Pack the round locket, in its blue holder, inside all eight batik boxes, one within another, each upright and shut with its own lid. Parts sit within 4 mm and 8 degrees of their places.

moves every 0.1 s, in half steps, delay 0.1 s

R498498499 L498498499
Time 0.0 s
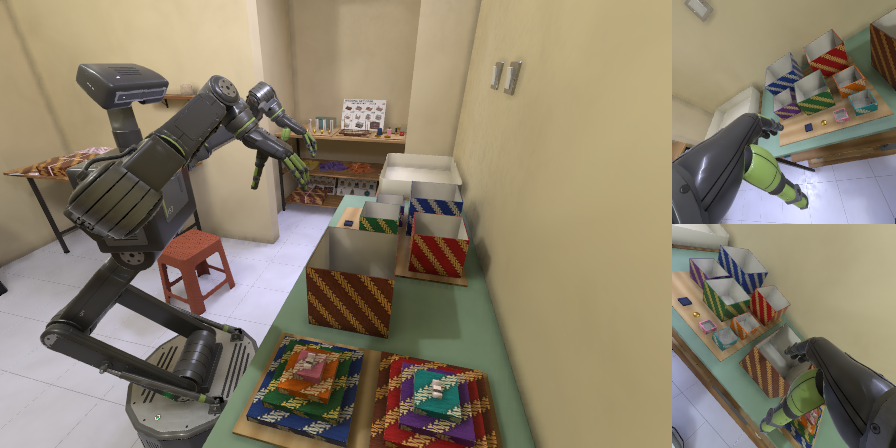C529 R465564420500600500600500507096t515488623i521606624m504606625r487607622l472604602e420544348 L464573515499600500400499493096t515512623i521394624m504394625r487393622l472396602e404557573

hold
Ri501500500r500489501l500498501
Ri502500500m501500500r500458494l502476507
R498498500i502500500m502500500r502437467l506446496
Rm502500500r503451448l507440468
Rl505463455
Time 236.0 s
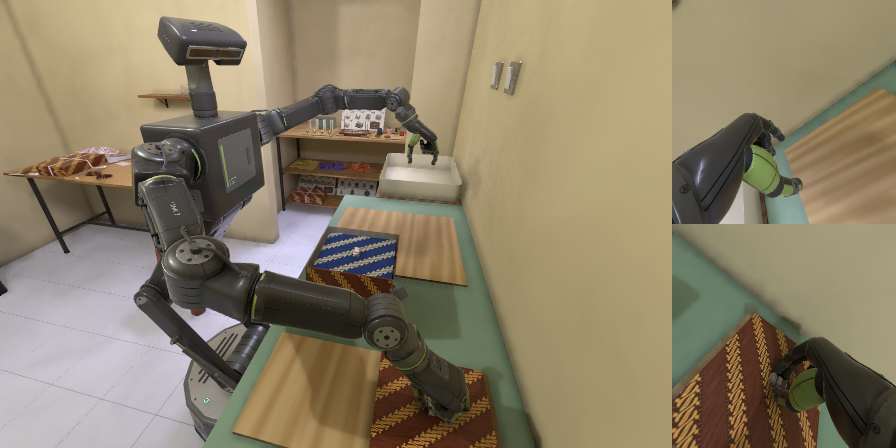C529 R544635330499600501597501477020t515529624i524564625m506565625r490540566l478539559e446571342 L574577508500600501403500525043t515493625i515414626m506456575r490460566l479461560e490532561

R497498499
Ri500501500
R498498501
hold
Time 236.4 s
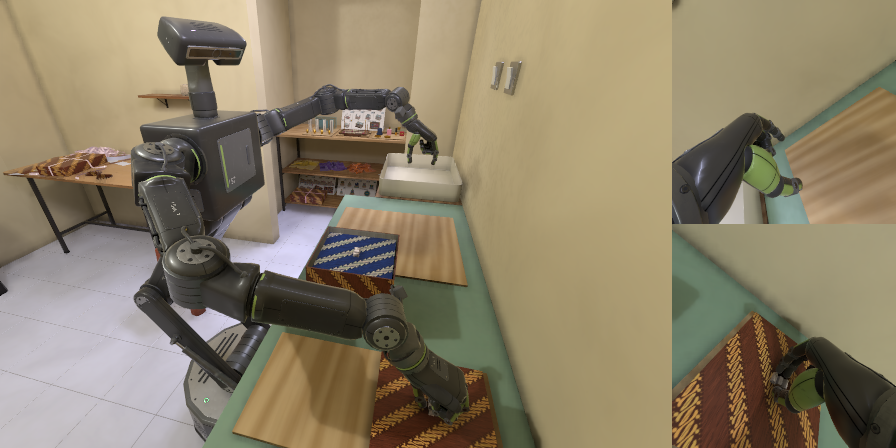C529 R544635330499600501597501477020t515529624i524564625m506565625r490540566l478539559e446571342 L575577508500600500403500525043t515493625i515414626m506456575r490460566l479461560e490532561

hold
hold
Rt500505500i500496500m500496500
R497496499
Rt500505500i500496500m500495500
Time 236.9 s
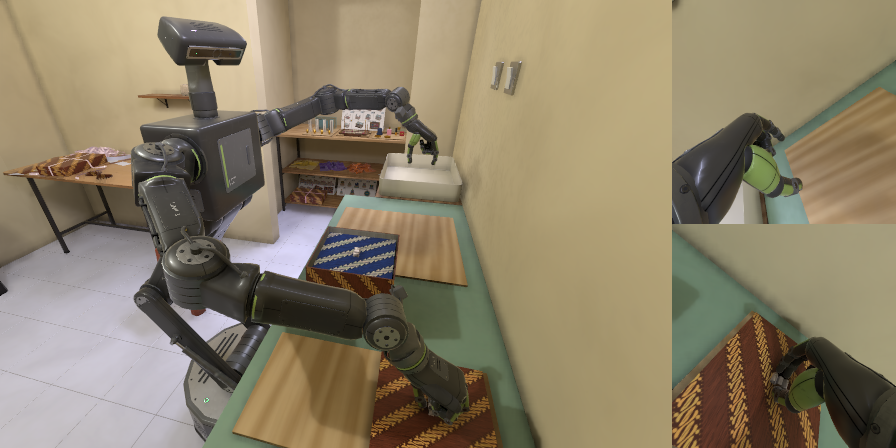C529 R544635330499600501597501477019t515530624i524564625m506564625r490540566l478539559e446571342 L574577508500600500403500525043t515493625i515414626m506456575r490460566l479461560e490532561

Rt500504500i500496500m500495500
Rt500499500i500496500m500495500
Rt500502499i500500499m500499499
Rt501509497i499498499m500498498r500500499l501501499
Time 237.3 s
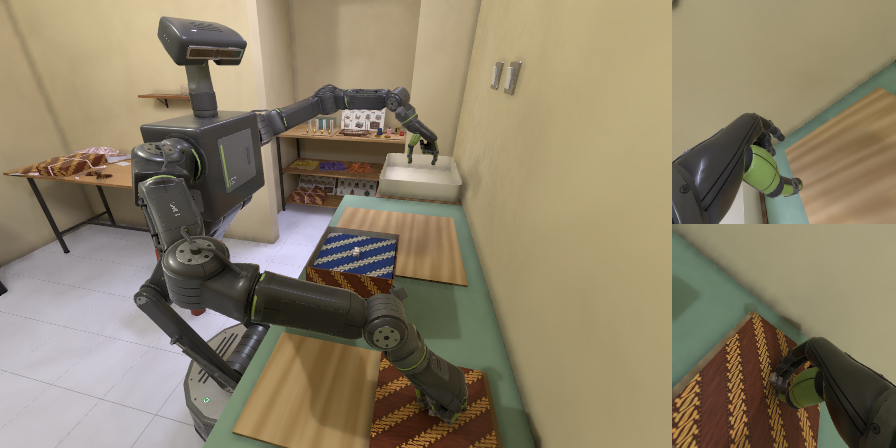C529 R544635330499600501597501477012t515533625i524560625m506559626r490540566l478539559e446571342 L575577508500600500403500525043t515493625i515414626m506456575r490460566l479461560e490532561

Rt502516495i499497499m500496498r500500497l501501497
Rt502517494i499494498m500493497
Rt501515495i499493498r500500497l501500497
Rr500500497
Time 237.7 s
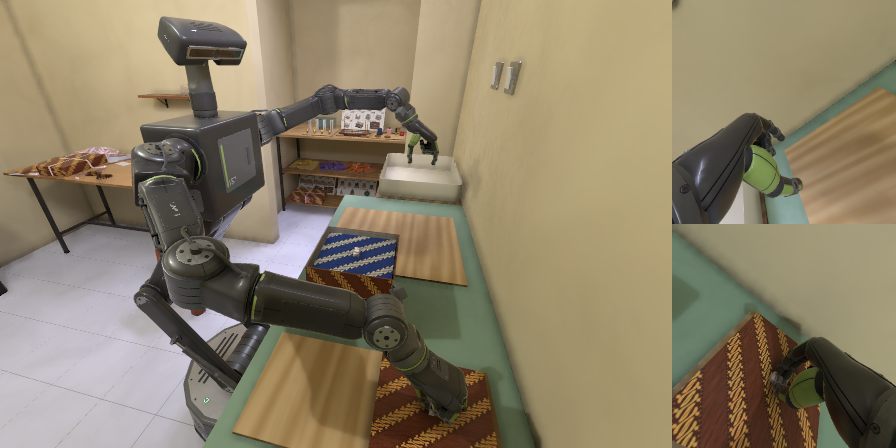C529 R544635330499600501597501477009t515536624i523560625m506560625r490540563l479540557e446571342 L574577508500600501403500525043t515493625i515414626m506456575r490460566l479461560e490532561

Rl500500498
Rr500500497l500500498
Rl501498499
hold
hold
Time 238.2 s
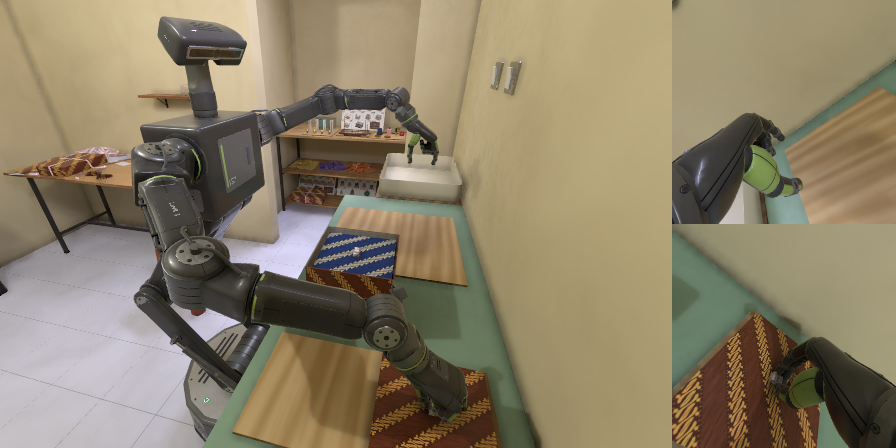C529 R544635330500600501597501477009t515535624i523560625m507560625r491540559l480538554e446571342 L574577508500600501403500525043t515493625i515414626m506456575r490460566l479461560e490532561

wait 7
R498488501
R497474502
R496450505
R494428506
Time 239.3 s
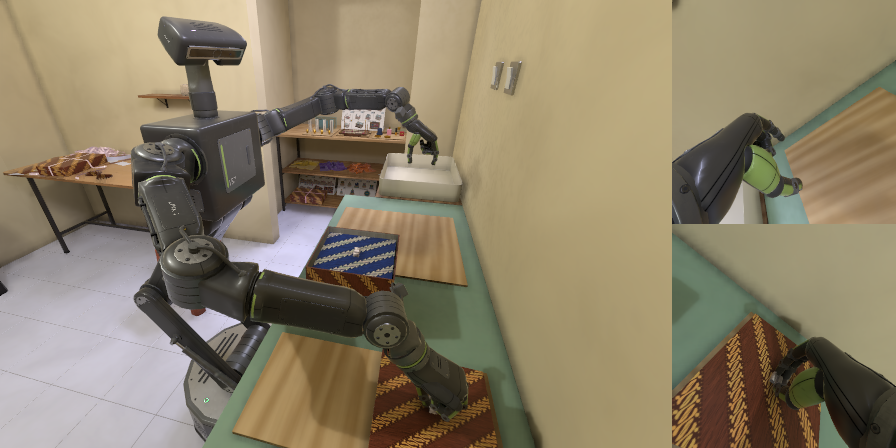C529 R544633330499600501597501477009t515536624i523560625m507560625r491540559l480538554e445570342 L575577508500600501403500525043t515493625i515414626m506456575r490460566l479461560e490532561

R492410510
R492400514
R492396517
R491398520500500500500
